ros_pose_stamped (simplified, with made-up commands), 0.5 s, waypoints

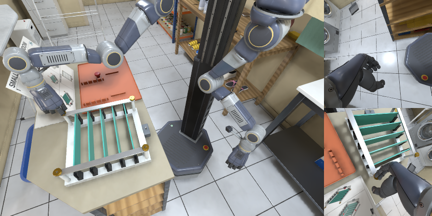R 590 -367 1008, -2 -48 -88, 3 88 -48, 28, tips 15 26 125, 24 69 125, 7 69 125, -10 40 66, -21 39 59. L 150 348 706, -42 0 -91, -91 0 42, 38, tips 15 -20 124, 21 -73 125, 4 -74 125, -12 -74 122, -28 -76 110. Base. Camera 678 265 1547, -51 -39 -77, -62 79 1
right_pose: {position: {x: 0.5898, y: -0.3674, z: 1.0078}, orientation: {x: -0.018, y: -0.969, z: 0.246, w: 0.005}}
right_gripper: {position: 0.0280}
right_thumb: {thumb_x: 0.0150, thumb_y: 0.0256, thumb_z: 0.1248}
right_index: {index_x: 0.0237, index_y: 0.0686, index_z: 0.1253}
right_middle: {middle_x: 0.0066, middle_y: 0.0686, middle_z: 0.1253}
right_ring: {ring_x: -0.0095, ring_y: 0.0398, ring_z: 0.0660}
right_little: {little_x: -0.0210, little_y: 0.0389, little_z: 0.0592}
left_pose: {position: {x: 0.1505, y: 0.3485, z: 0.7060}, orientation: {x: 0.690, y: -0.690, z: -0.153, w: 0.154}}
left_gripper: {position: 0.0380}
left_thumb: {thumb_x: 0.0152, thumb_y: -0.0204, thumb_z: 0.1242}
left_index: {index_x: 0.0210, index_y: -0.0732, index_z: 0.1251}
left_middle: {middle_x: 0.0041, middle_y: -0.0737, middle_z: 0.1251}
left_ring: {ring_x: -0.0124, ring_y: -0.0740, ring_z: 0.1217}
left_little: {little_x: -0.0277, little_y: -0.0760, little_z: 0.1095}
base: {forward: 0.0000, left: 0.0000, turn_left: 0.000}

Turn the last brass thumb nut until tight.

right_pose: {position: {x: 0.6045, y: -0.3597, z: 1.0069}, orientation: {x: 0.498, y: -0.833, z: 0.207, w: -0.124}}
right_gripper: {position: 0.0277}
right_thumb: {thumb_x: 0.0151, thumb_y: 0.0254, thumb_z: 0.1238}
right_index: {index_x: 0.0238, index_y: 0.0690, index_z: 0.1253}
right_middle: {middle_x: 0.0066, middle_y: 0.0692, middle_z: 0.1257}
right_ring: {ring_x: -0.0096, ring_y: 0.0397, ring_z: 0.0660}
right_little: {little_x: -0.0214, little_y: 0.0395, little_z: 0.0585}
left_pose: {position: {x: 0.1504, y: 0.3485, z: 0.7059}, orientation: {x: 0.692, y: -0.691, z: -0.150, w: 0.147}}
left_gripper: {position: 0.0385}
left_thumb: {thumb_x: 0.0153, thumb_y: -0.0201, thumb_z: 0.1242}
left_index: {index_x: 0.0210, index_y: -0.0737, index_z: 0.1259}
left_middle: {middle_x: 0.0041, middle_y: -0.0736, middle_z: 0.1251}
left_ring: {ring_x: -0.0124, ring_y: -0.0738, ring_z: 0.1217}
left_little: {little_x: -0.0276, little_y: -0.0765, little_z: 0.1096}
base: {forward: 0.0001, left: 0.0001, turn_left: 0.000}
